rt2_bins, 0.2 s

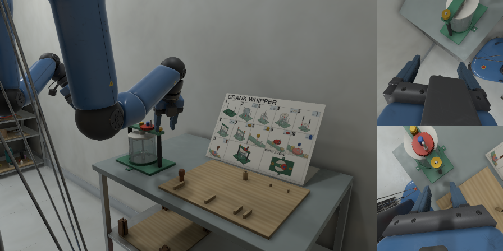R 454 -51 196, 20 39 -90, 89 -45 0, 46. L 393 327 226, 50 -30 -81, -83 -44 -35, 94. Base. Camera -196 -710 453, 74 62 -27, 65 -76 0

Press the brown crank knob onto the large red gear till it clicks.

0 119 98 108 129 129 96 129 128 128 128 128 128 128 0 128 128 128
